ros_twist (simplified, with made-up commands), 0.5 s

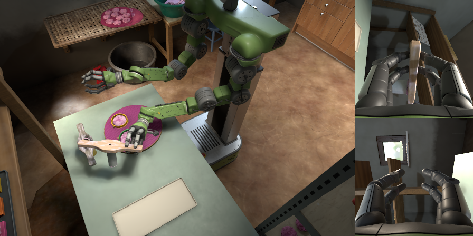R 721 -180 244, 97 -25 0, 0 0 -100, 36, tips 18 -26 147, 18 26 147, -18 26 147, -18 -26 147. L 664 253 215, 60 74 30, -23 -20 95, 12, tips 18 15 143, 18 -14 143, -18 -15 143, -18 13 143. Base. Camera 731 765 1071, -29 -52 -80, -87 49 0

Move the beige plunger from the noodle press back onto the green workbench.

right_twist: {linear: {x: 0.000, y: -0.001, z: 0.000}, angular: {x: 0.00, y: 0.00, z: 0.00}}
right_gripper: {position: 0.036}
right_thumb: {thumb_x: 0.000, thumb_y: 0.000, thumb_z: 0.000}
right_index: {index_x: 0.000, index_y: 0.000, index_z: 0.000}
right_middle: {middle_x: 0.000, middle_y: 0.000, middle_z: 0.000}
right_ring: {ring_x: 0.000, ring_y: 0.000, ring_z: 0.000}
left_twist: {linear: {x: -0.211, y: 0.045, z: -0.127}, angular: {x: -0.53, y: 0.27, z: 0.94}}
left_gripper: {position: 0.000}
left_thumb: {thumb_x: 0.000, thumb_y: 0.000, thumb_z: 0.000}
left_index: {index_x: 0.000, index_y: -0.001, index_z: 0.002}
left_middle: {middle_x: 0.000, middle_y: 0.000, middle_z: 0.000}
left_ring: {ring_x: 0.000, ring_y: 0.000, ring_z: 0.000}
cmd_vel: {linear: {x: 0.000, y: 0.000}, angular: {z: 0.000}}
